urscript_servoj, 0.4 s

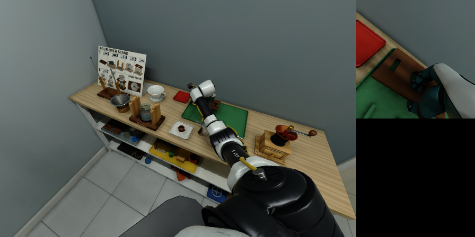R joints 37 33 59 1 -70 46, 539 -602 48, 0 0 -100, 50 -87 0, 20, tips 15 28 124, 24 64 125, 6 63 126, -10 42 57, -22 42 51. Torso joints 329. Base. Head -35 44. Camera 83 -53 630, 55 -41 -73, -57 -82 3
servoj([0.6444, 0.5815, 1.0328, 0.0173, -1.2282, 0.8107])
rq_move(201)
set_thumb([0.015, 0.028, 0.124])
set_index([0.024, 0.064, 0.125])
set_middle([0.006, 0.063, 0.126])
set_ring([-0.010, 0.042, 0.057])
set_little([-0.022, 0.042, 0.051])
set_torso([0.329])
set_base([0.000, 0.000, 0.0000])
set_head([-0.6059, 0.7705])

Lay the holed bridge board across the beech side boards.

servoj([0.4304, 0.6365, 1.5268, 0.1067, -1.4528, 0.8279])
rq_move(240)
set_thumb([0.017, 0.050, 0.117])
set_index([0.022, 0.053, 0.122])
set_middle([0.005, 0.052, 0.121])
set_ring([-0.010, 0.042, 0.056])
set_base([0.000, 0.000, 0.0003])
set_head([-0.6037, 0.7711])
